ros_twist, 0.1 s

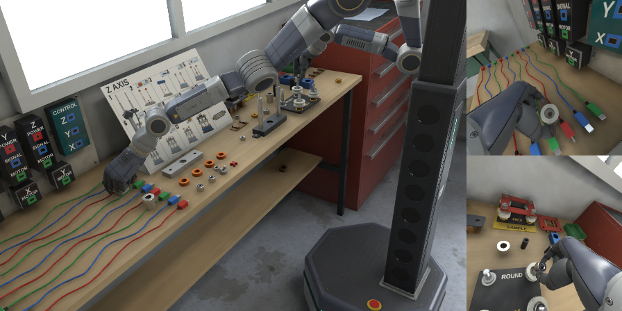R 437 -177 92, 11 15 -98, 84 -54 1, 9, tips 15 30 124, 16 62 125, 6 45 62, -10 43 56, -22 42 51. L 548 649 28, 34 -7 -94, -17 -98 1, 35, tips 14 -11 124, 15 -78 126, 6 -44 74, -10 -40 67, -21 -39 60. Base. Camera -366 1196 698, 56 -65 -51, -79 -61 -8

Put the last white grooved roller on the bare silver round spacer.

right_twist: {linear: {x: 0.002, y: 0.001, z: -0.074}, angular: {x: 0.00, y: 0.00, z: 0.00}}
right_gripper: {position: 0.000}
right_thumb: {thumb_x: 0.000, thumb_y: 0.000, thumb_z: 0.000}
right_index: {index_x: 0.000, index_y: 0.000, index_z: 0.000}
right_middle: {middle_x: 0.000, middle_y: 0.000, middle_z: 0.000}
right_ring: {ring_x: 0.000, ring_y: 0.000, ring_z: 0.000}
right_little: {little_x: 0.000, little_y: 0.000, little_z: 0.000}
left_twist: {linear: {x: 0.003, y: 0.001, z: -0.003}, angular: {x: 0.00, y: 0.00, z: 0.00}}
left_gripper: {position: 0.028}
left_thumb: {thumb_x: 0.000, thumb_y: 0.000, thumb_z: 0.000}
left_index: {index_x: 0.000, index_y: 0.021, index_z: 0.000}
left_middle: {middle_x: 0.000, middle_y: 0.000, middle_z: 0.000}
left_ring: {ring_x: 0.000, ring_y: 0.000, ring_z: 0.000}
left_little: {little_x: 0.000, little_y: 0.000, little_z: 0.000}
cmd_vel: {linear: {x: 0.000, y: 0.000}, angular: {z: 0.00}}
